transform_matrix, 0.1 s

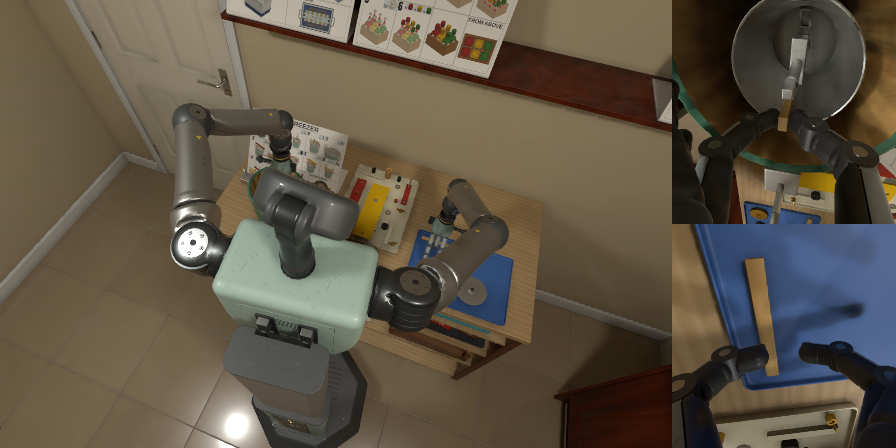R 571 -379 37, -8 1 -100, -99 12 8, 22, tips 0 -21 129, 23 103 129, 0 19 130, -23 103 129. L 552 235 202, -15 -1 -99, 98 -12 -15, 4, tips 0 12 145, 23 -87 141, 0 -10 147, -23 -87 140. Base. Camera -242 -132 1327, 52 10 -85, 24 -97 3
right matrix: -0.121 -0.990 -0.076 0.571 -0.993 0.121 0.007 -0.379 0.002 0.076 -0.997 0.037; gripper: 0.022; thumb: 0.000 -0.021 0.129; index: 0.023 0.103 0.129; middle: 0.000 0.019 0.130; ring: -0.023 0.103 0.129
left matrix: 0.122 0.980 -0.154 0.552 0.992 -0.124 -0.005 0.235 -0.024 -0.152 -0.988 0.202; gripper: 0.004; thumb: 0.000 0.012 0.145; index: 0.023 -0.087 0.141; middle: 0.000 -0.010 0.147; ring: -0.023 -0.087 0.140
base: 0.000 0.000 0.000

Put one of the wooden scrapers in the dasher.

right matrix: -0.121 -0.990 -0.076 0.572 -0.993 0.121 0.008 -0.379 0.002 0.076 -0.997 0.036; ring: -0.023 0.102 0.129
left matrix: 0.122 0.981 -0.154 0.552 0.992 -0.124 -0.005 0.235 -0.024 -0.152 -0.988 0.200; gripper: 0.000; thumb: 0.000 0.007 0.143; middle: 0.000 -0.002 0.144; ring: -0.023 -0.087 0.141
